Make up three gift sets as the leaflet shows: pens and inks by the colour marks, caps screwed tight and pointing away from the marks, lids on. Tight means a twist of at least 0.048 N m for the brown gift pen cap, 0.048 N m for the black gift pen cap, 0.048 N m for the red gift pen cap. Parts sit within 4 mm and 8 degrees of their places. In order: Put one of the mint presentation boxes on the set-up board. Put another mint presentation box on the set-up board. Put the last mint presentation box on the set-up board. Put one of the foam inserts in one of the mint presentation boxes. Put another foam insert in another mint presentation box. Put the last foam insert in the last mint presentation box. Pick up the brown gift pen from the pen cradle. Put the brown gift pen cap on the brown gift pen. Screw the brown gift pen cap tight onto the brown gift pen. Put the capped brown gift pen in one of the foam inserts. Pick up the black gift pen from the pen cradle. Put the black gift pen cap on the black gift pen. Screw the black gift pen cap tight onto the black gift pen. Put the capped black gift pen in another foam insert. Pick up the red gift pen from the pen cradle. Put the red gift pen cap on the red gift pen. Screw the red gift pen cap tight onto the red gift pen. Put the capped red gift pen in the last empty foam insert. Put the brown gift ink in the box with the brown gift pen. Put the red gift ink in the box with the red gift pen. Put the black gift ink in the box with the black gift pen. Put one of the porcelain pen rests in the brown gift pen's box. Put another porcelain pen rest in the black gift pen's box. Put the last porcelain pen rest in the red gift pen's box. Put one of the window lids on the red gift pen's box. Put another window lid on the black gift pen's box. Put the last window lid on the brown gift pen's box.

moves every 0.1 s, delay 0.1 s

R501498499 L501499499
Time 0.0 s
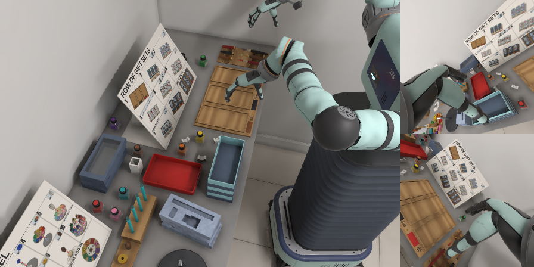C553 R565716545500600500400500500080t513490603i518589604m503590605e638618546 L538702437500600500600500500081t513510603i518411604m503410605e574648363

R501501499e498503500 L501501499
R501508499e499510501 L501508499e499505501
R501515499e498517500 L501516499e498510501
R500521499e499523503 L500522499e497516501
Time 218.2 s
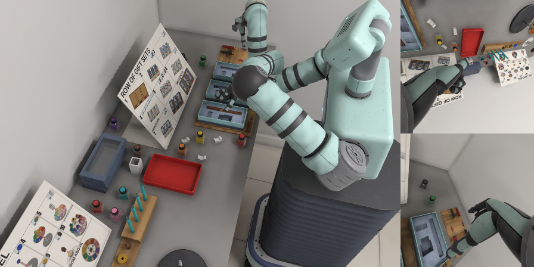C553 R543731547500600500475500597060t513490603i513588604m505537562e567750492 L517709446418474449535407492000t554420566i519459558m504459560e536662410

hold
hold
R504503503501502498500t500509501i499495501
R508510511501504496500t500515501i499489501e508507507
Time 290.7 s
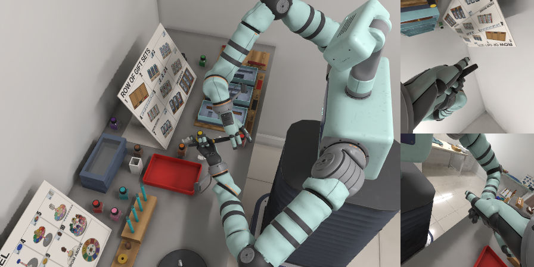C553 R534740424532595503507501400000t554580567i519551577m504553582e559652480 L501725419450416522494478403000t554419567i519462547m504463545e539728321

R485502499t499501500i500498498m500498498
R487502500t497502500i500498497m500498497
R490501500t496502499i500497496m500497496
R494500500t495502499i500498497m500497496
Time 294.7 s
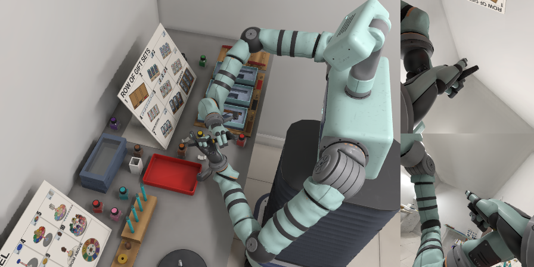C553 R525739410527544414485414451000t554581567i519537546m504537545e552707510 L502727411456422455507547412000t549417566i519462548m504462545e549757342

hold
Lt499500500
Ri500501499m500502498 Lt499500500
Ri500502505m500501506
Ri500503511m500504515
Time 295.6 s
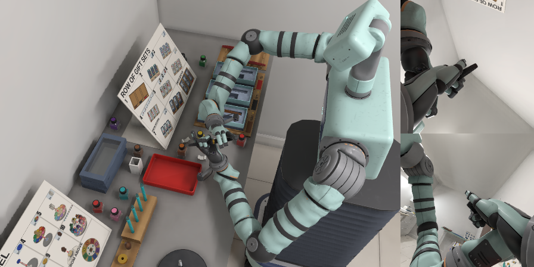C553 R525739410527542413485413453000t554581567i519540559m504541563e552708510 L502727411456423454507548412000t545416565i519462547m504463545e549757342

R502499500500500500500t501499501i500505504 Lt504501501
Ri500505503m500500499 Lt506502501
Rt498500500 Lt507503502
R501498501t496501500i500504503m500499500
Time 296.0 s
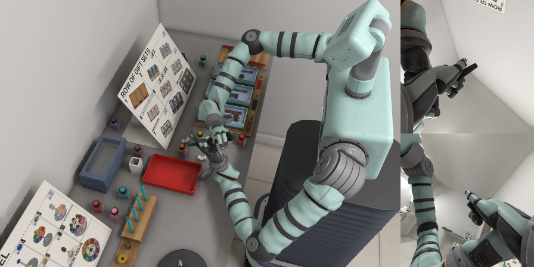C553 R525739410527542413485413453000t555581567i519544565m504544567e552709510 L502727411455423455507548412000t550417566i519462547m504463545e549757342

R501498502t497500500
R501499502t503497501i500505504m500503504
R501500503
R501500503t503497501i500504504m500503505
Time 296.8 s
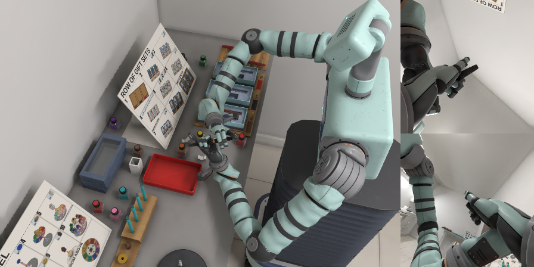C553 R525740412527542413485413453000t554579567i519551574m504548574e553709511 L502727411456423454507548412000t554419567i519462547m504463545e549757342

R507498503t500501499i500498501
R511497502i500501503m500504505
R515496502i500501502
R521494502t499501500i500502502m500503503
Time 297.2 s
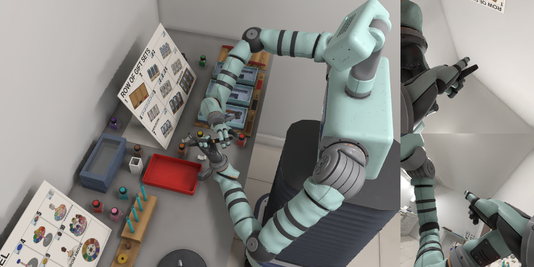C553 R528740413527542413485413453000t555580567i519551576m504551580e554708514 L502727411456423454508548412000t554419567i519462547m504463545e549757342

R527493502
R528493502i500501502
R524494502i500501501m500501501
R517495502
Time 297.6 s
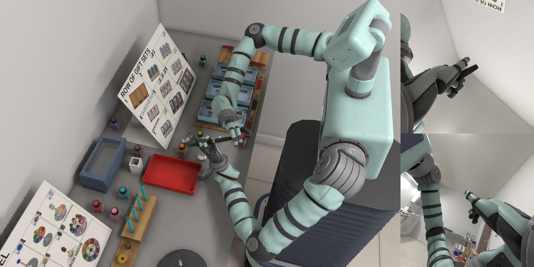C553 R537738414526542413485413453000t554580567i519552578m504553582e557708519 L502727411456423454508548412000t554419567i519462547m504463545e549757342

hold
hold
hold
hold
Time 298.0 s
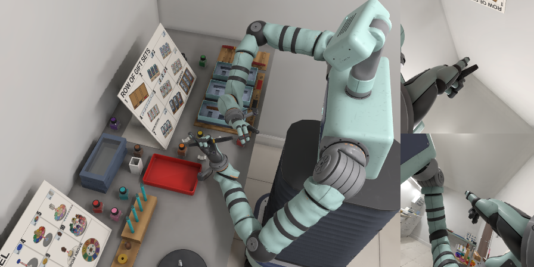C553 R541737414527542413485413453000t554580567i519553578m504554583e558708522 L502727411456423454508548412000t554419567i519462547m504463545e549757342

Ri500500501
Rt506492505i500501508m500501502
Rt510468521i500511522m500507511
Rt496442534i501527525m501520519
Rt465425533i501531517m501529519
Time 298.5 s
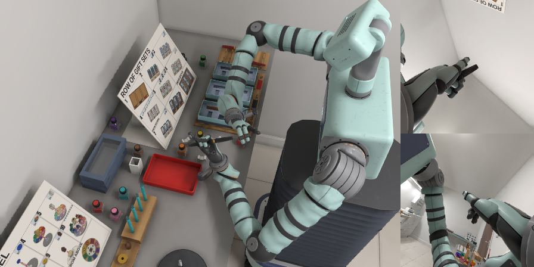C553 R541737414527542413485413453000t560572573i519555589m504556586e558708521 L502727411456423454508548412000t554419567i519462547m504463545e549757342

Rt452437519i501524504m501528511
Rt464460505
Rt483480497i500504499
Rt491492498
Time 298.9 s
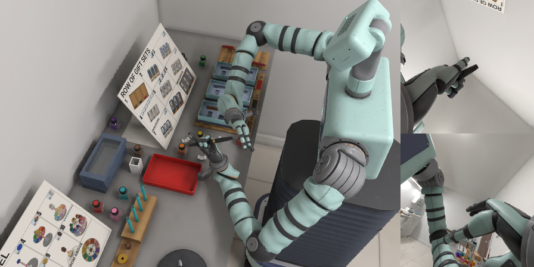C553 R541737414527542413485413453076t522497606i520586605m505587605e558708521 L502727411456423454508548412000t554419567i519462547m504463545e549757342

Rm500501500
hold
R501499500500501500500t498503501i500496501m500496500 L501498500500499500500
R499498503502504499500t499508501i500490501m500491500 L501498502499497499500
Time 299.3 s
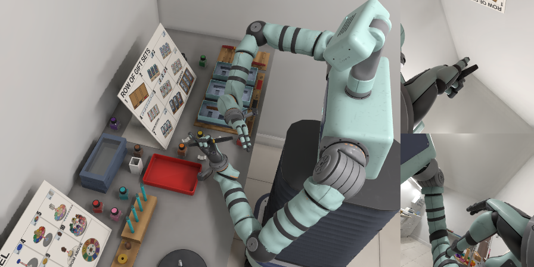C553 R541737414527542413485413453080t513490603i520588605m505589605e558708522 L502727411456423454508548412000t554419567i519462547m504463545e549757342

R497497508504508499500t500513501i500489500m500488500 L502498506497494498500e496499504
R493495514506515498500t500513500m500488500 L503498511494489496500
R490494518509521497500t500511500i500493499m500488500e521498528 L503498514492485495500
R488493520511524496500t500511500i500489500m500488500e527508530 L504497515491483494500
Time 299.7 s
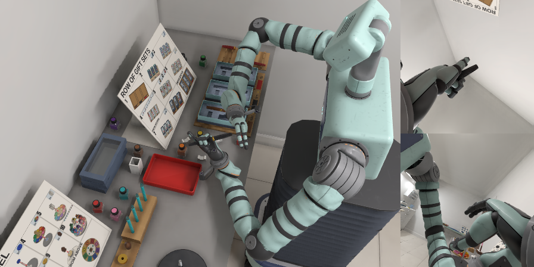C553 R539736417516547413476416451062t513502605i520576605m505578605e562707527 L502727413458422454518543411000t554419567i519462547m504463545e548757344

R487493519511525496500t500504500i500499500m500499500e536538528 L504497516490482493500
R490494518511522496500t501512499i500495500m500497499e546575515 L503498515490482493500
R491495518511521496500t500502500m500497500e546586496 L502498514491483494500
R487495521511524496500t500504500i500495500m500495500e534567484 L503497514492483494500
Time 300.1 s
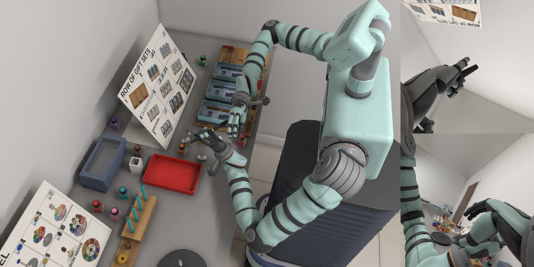C553 R533734426491561421454427449046t513511605i520570605m505570605e577724538 L504727420463419455545527415000t554419567i519462547m504463545e549760350

R484495521511527496500i500495500m500496500e518543481 L503498515491482493500
R483494520511528496500t500511498i500495499m500496499 L502498515490481493500
R483493520512528497500t499500500i500499500m500499500 L502498515490481493500
R483493519512527497500t500499500i501500500m500499500 L503498515491481493500
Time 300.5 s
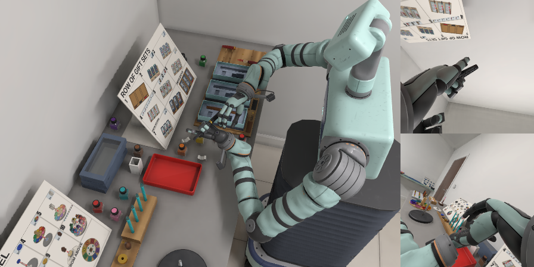C553 R526733436469574441431440459035t513516604i520564605m505564605e586744531 L505726427467416456569510429000t554419567i519462547m504463545e550763360

R484492518512527496500 L504498515491481493500t501501500i500499497m500498497
R484492518512527496500 L504497515490482493500i500499499m500499499
R484493518512526496500 L503497515490482493500t502501500i500499504m500499505
R484494516512525497500i499500500 L503498514491483493500t500501500i500498510m500497514
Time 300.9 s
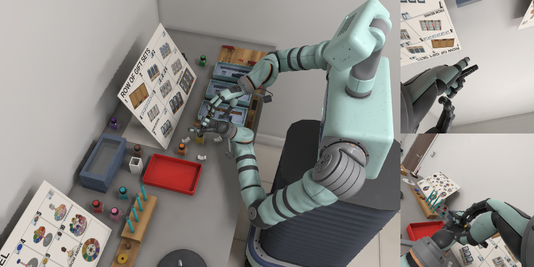C553 R518731446457585470416450480035t513516604i521564605m505563605e578744523 L506726435470413460587493451000t555420567i519463546m504463544e553765372

R485494515511524497500 L503498513492484494500t499500500i500496511m500497514
R488494511509519497500 L502498510494487495500i500496509m500497511
R492495506506513498500 L502498506496492497500i500496505m500496508
R497497502503507500500 L502498503498496498500i500497503m500498503
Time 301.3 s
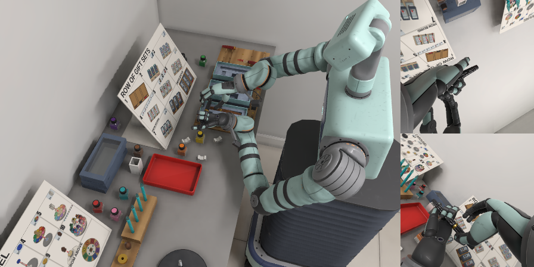C553 R512730454457590499410457502035t513516604i520564605m505563605e569744512 L507725440472411464595480475000t554420567i519460558m504461558e557765383

Lm500499500
Li500499500
Li500499501m500500501
R500498499 Lt499499500m500500501
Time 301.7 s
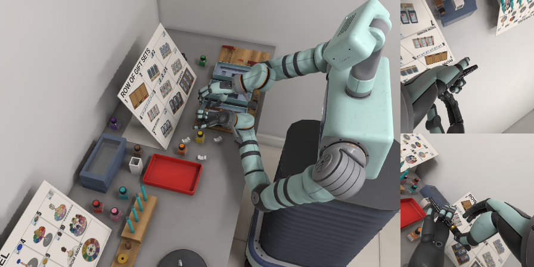C553 R511729455457590503410457507035t513516604i520564605m505563605e568744509 L507725441471411465595478479000t554420567i519457561m504459561e557765385

Lt498499500i500500499m500499500
L501498498t496498499i500500499m500500499
L500498498
L500499498t497498499i500500499m500500499
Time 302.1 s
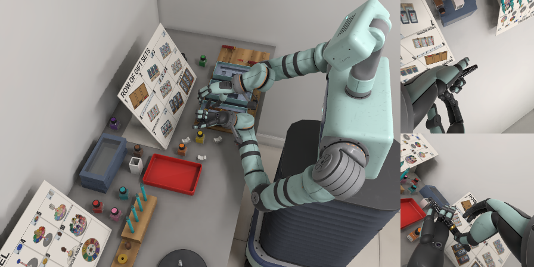C553 R510729455457590504410457507035t513516604i520564605m505563605e568744509 L507725441471411465595478479000t551418567i519457560m504458561e557765384

Lt496498499
Li500500498m500500498
hold
R502499499500501500500 Lt498500500
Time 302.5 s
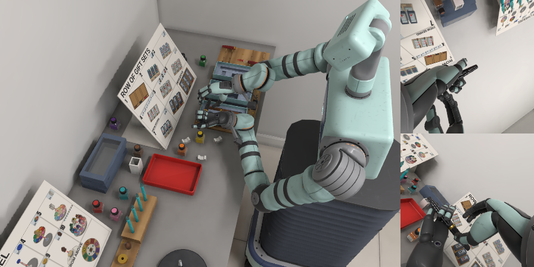C553 R510729455457590503410457507035t513516604i520564605m505563605e568744509 L507725441471411465595478479000t548416566i519458559m504458559e557765384

R502500501499503500500 Lm500500499
R502502502497505501500t500501500 Lt499500500
R503503502495506501500t500506500i500497500m500498500
R504503503495507501500t500501500i501500500m500500501 Lt501500500
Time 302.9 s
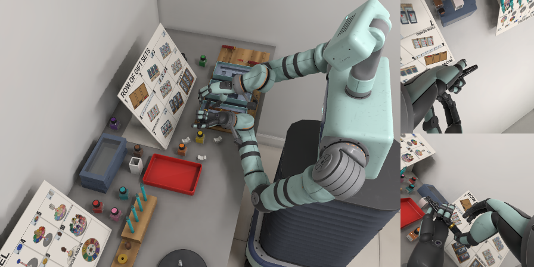C553 R511730456457590503411457513035t513516604i520564605m505563605e570747507 L507725441471411465595478479000t546416566i519458559m504458558e557765384

R504503503495508502500t500505500i500497500m500498500 Lt502501500
R503504502496507501500t500499500i501500500m500501500 Lt503501501
R501505502497505501500t500504500i500498500m500498500 Lt503501501
R499506501498503501500t499500500m500499500 Lt503501501
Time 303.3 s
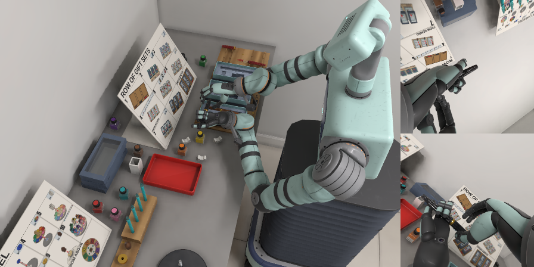C553 R512733457455589501414457525030t513519604i520562605m505562605e572751505 L507725441471411465595478479000t548417566i519458559m504458558e557765384

R498506500t500501500m500499500e500497508 Lt503501500
R497505500t500507499i499496500m500496499
R498503500t501500500i499500500m500499500 Lt502501500
R500501500t500498500i500499500m500498500
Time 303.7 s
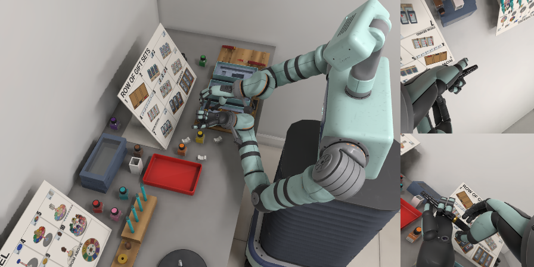C553 R510736458455589501414456528024t513523604i520559605m505560605e572750508 L507725441471411465595478479000t551418566i519458559m504458558e557765384

hold
hold
R501498499t500501500i500499500m500499500
Rt500504500i500495500m500496500 Lt501501500
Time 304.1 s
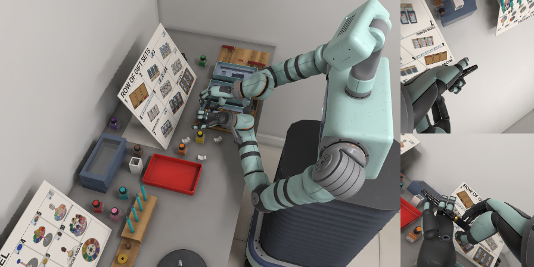C553 R510736458455589501414456527026t513520604i520559605m505559605e573750508 L507725441471411465595478479000t552419567i519458559m504458558e557765384

Rm500496500
Rt500504500i500495500m500496500
Rt500503500i500495500m500496500
Rt500503500i500495500m500496500
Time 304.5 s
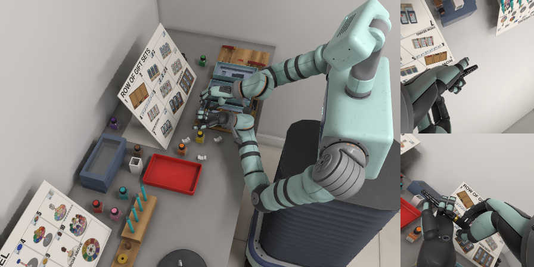C553 R510736458455589501414456527017t513524604i520554605m505555605e573750508 L507725441471411465595478479000t553420566i519458559m504458558e557765384

Rt500503500i500495500m500496500
Rt500504500i500495500m500495500
Rt500502500i500499500
Rt500504499i499497499m500499499
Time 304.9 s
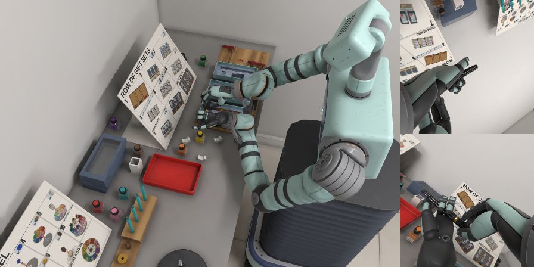C553 R510736458455589501414456527011t513526605i520550606m505549605e573750508 L507725441471411465595478479000t553420566i519458559m504458558e557765384

Rt501510497i499495498m500498498
Rt501514495i499492497m500496497
Rm500495498
Rt501508498i499493498m500496499
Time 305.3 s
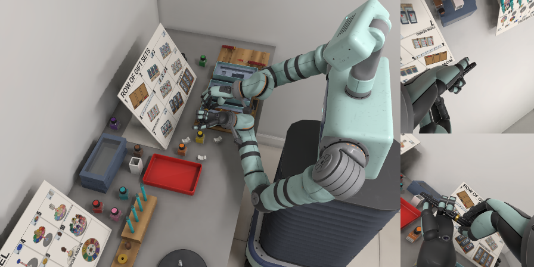C553 R510736458455589501414456527000t513534602i520547605m505546603e573750508 L507725441471411465595478479000t553420566i519458559m504459559e557765384

Rt500499501i499496499m500500501
Rt500497501i499497499m500502501 Lt501500501
Rt500499501i499496499m500501501
Rt500502500
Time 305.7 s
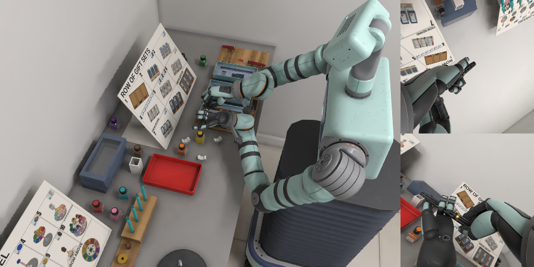C553 R510736458455589501414456527002t513532603i520546605m505546604e573750508 L507725441471411465595478479000t554420567i519458559m504459559e557765384

Ri500497499m500499500
hold
R501498498t501503499m500499500
Ri499497499
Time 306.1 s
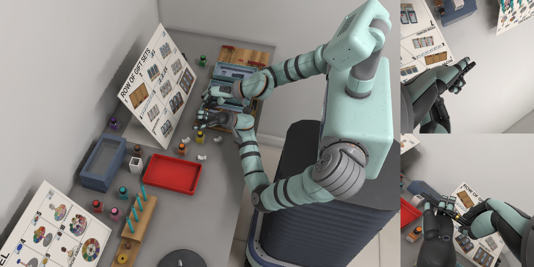C553 R510736458455589501414456527001t513532604i520546605m505546604e573750508 L507725441471411465595478479000t555420567i519458559m504459559e557765384

hold
Rt501504499i499496499m500499500
Rt500503499
Rt500501500i500498500
Rt501500500i500500499m500501500
Rt500499500i500501500
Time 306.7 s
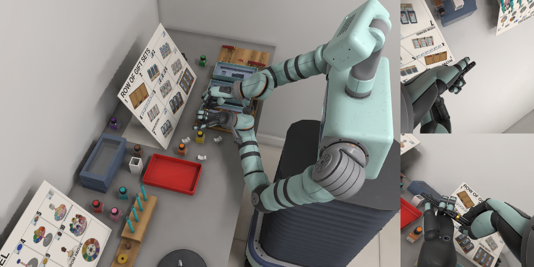C553 R510736458455589501414456527000t513533603i520546605m505545604e572750508 L507725441471411465595478479000t555420567i519458559m504459559e557765384

Rt500498500i500502500m500503500
Rt500498500i500502500m500503500
Rt500497500i500502500m500504500
Rt500492500i500509499m500509500
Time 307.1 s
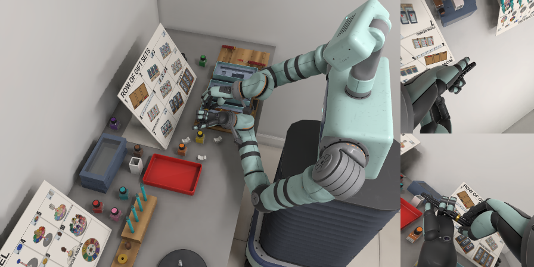C553 R510736458455589501414456527005t512530604i520549605m505547604e572750508 L507725441471411465595478479000t554420567i519458559m504459558e557765384

Rt500488500i501514499m500513501
Rt500489500i499513499
Rt500493501i500506501
hold
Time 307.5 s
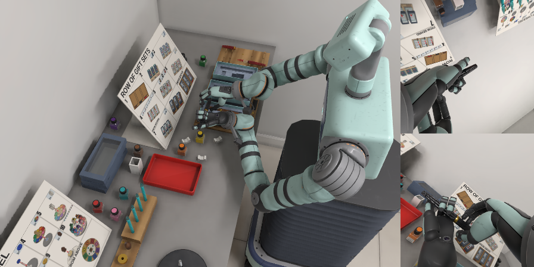C553 R510736458455589501414456527029t512519604i520562604m505560605e572750508 L507725441471411465595478479000t554420567i519458559m504458558e557765384

Ri500499501
Rm500501500
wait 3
R502497499502500499500t501502500i500499500
R503496499504500499500t501507499i500497500m500498500
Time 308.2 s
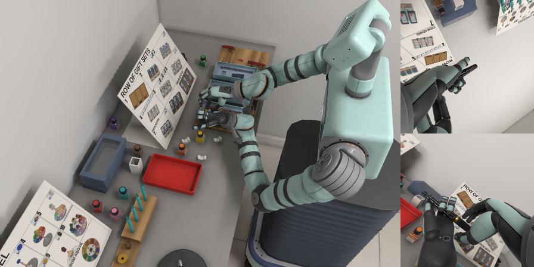C553 R510736458455589501414456527032t512517605i520562606m505562605e572750508 L507725441471411465595478479000t554420567i519458559m504458558e557765384

Rt500502500i500498500
R502498499502501500500t500504499i500497499
R501498500t500499500i500499500
hold
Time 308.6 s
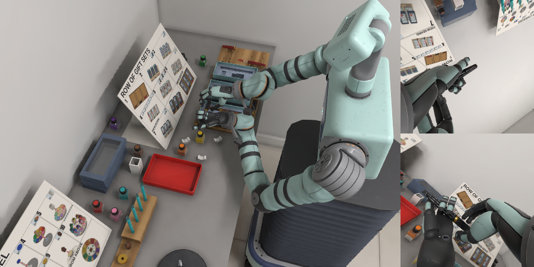C553 R511735458456590505414456526026t513521604i520559605m505560605e572750505 L507725441471411465595478479000t554420567i519458559m504458558e557765384

Ri500501500
Rt500502500i500497500m500498500
Rt500504500i500495500m500496500
Rm500496500
Rt500504500i500495500m500496500
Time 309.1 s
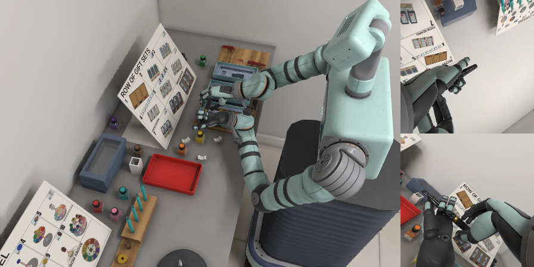C553 R511735458456590505414456526022t513522604i520556605m505558605e572750505 L507725441471411465595478479000t554420567i519458559m504458558e557765384

Rt500504500i500495500m500496500
Ri500495500m500496500
Rt500504500i500495500m500496500
Rt500499500i500499499m500496500
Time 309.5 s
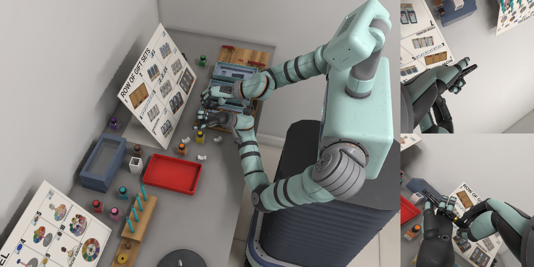C553 R511735458456590505414456526013t513526604i520551606m505553605e572750505 L507725441471411465595478479000t554420567i519458559m504458558e557765384

Rm500496500
Rt500504499i499496499m500499500
Rt501511497i499493499m500498499
Rt501517495i498491498m500496498
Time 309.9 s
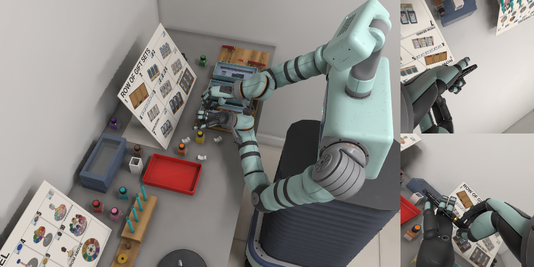C553 R511735458456590505414456526012t513525605i520550605m505550605e572750505 L507725441471411465595478479000t554420567i519458559m504458558e557765384

Rm500495497
Rt501515495i498490497m500494497
hold
hold
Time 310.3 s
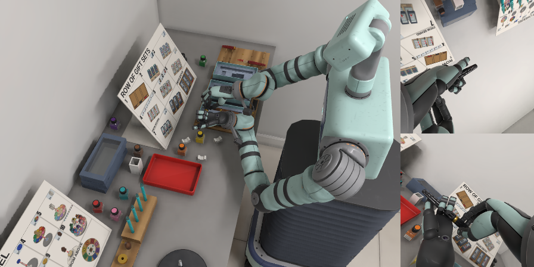C553 R511735458456590505414456526009t513528604i520550606m506550605e572750505 L507725441471411465595478479000t554420567i519458559m504458558e557765384

L501498498
R502498500 L500498496
R503498504 L499498493
R504499508 L498498490
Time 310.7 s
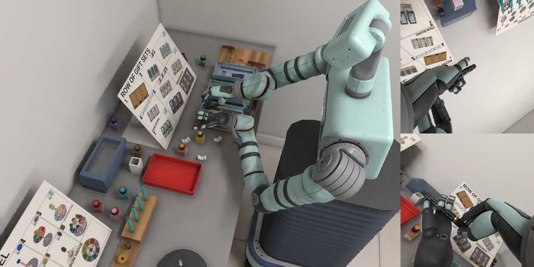C553 R511735458456590505414456526009t513528604i520549606m506550605e572750505 L506725440471411465595478479000t554420567i519458559m504458558e557765383

R504499511 L497498486e494499487
R505499513 L496499483
R504499511 L497498485
R503499508 L498498489
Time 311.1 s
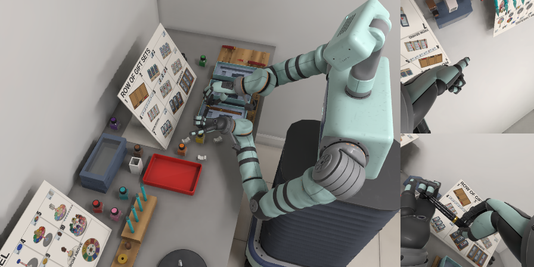C553 R512735463456589505414456526009t513528604i520549606m506550605e574751510 L504725434471411465595477479000t554420567i519457558m504458558e555765378

Li500502499m500501502
R502498500 L501499498
hold
hold
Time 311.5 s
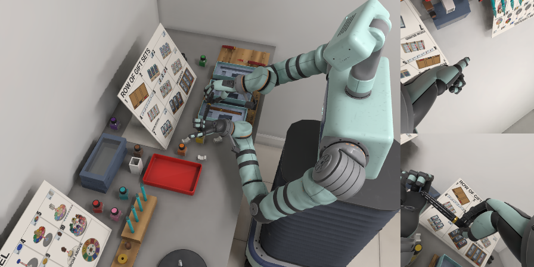C553 R513735465456590505414456526009t512528604i520549606m506550605e576751511 L504725432471411465595478479000t554420567i519459558m504459560e555766375

R501497503t503515495e499496506 L500500497
R502495507500499499500e501494511 L500501495
R503496514500495498500e506492521 L500502493
R505499520499491497500e513489533 L500504491
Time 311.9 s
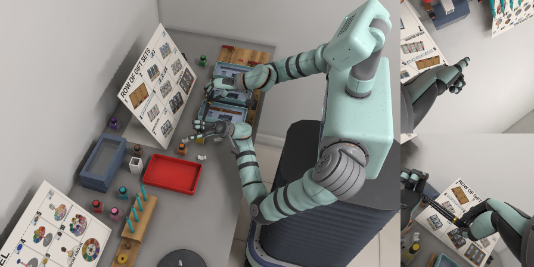C553 R513734467457590504413457525009t513528604i520549606m506550605e576750513 L504726430471411465595478479000t554420567i519459557m504459560e555766374

R506505524499486494500e522485544 L500504493
R506511526499482492500 L500502495
R507514526499480491500
R507514526500478491500 L501499498
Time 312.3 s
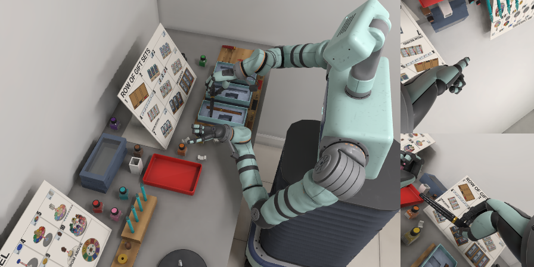C553 R516740479468594493405468501009t513528604i520549606m506550605e589742535 L503728428471411465595478479000t554420567i519459557m504459560e556766371

R506515526501478491500
R505515525501478491500
R505515525502478492500
R505515525503479492500
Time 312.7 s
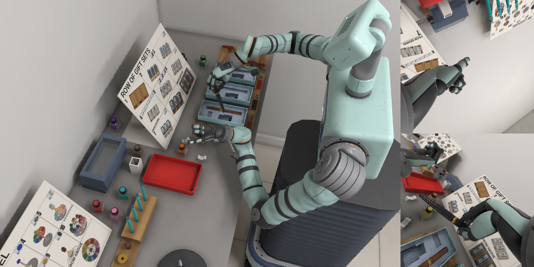C553 R519746489482598487406479472009t513528604i520549606m506550605e599736544 L503728428471411465595478479000t554420567i519459557m504459560e556766371

R506515525504479492500
R506515524504478492500e502492505
R505514523505478493500e497495501
R505514523506479493500
